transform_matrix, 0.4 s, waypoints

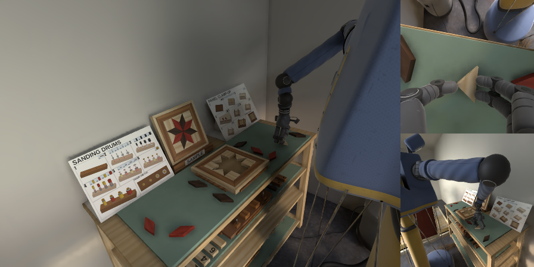R 397 -523 42, 0 0 -100, 14 99 0, 32, tips 0 -29 158, 15 25 160, -15 25 160. Camera 132 752 773, 49 -74 -46, -86 -51 -10
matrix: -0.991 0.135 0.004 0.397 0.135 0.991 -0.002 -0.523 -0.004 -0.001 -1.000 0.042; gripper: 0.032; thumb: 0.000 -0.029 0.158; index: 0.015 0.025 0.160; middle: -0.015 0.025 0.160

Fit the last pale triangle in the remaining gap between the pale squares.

matrix: -0.993 -0.119 0.000 0.418 -0.119 0.993 -0.001 -0.460 0.000 -0.001 -1.000 0.089; gripper: 0.017; thumb: 0.000 -0.022 0.155; index: 0.015 0.019 0.158; middle: -0.015 0.019 0.158
